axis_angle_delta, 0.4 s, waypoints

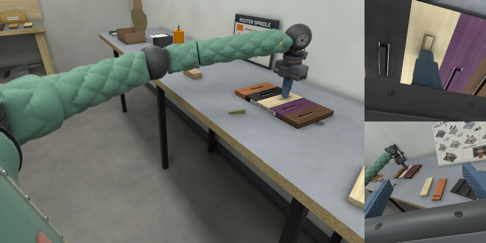R 534 -502 1115, 82 57 -7, 53 -80 -28, 110. L 997 224 859, 1 0 -100, -7 -100 0, 0. Base. Camera 203 -282 1245, 46 73 -51, 84 -54 -1

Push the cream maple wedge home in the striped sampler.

right position: 0.2 0.0 0.0; rotation: -0.53 0.83 -0.16 0.1
left position: 0.0 0.0 -2.8; rotation: 0.21 0.98 -0.08 0.7
base: 0.0 0.0 0.0
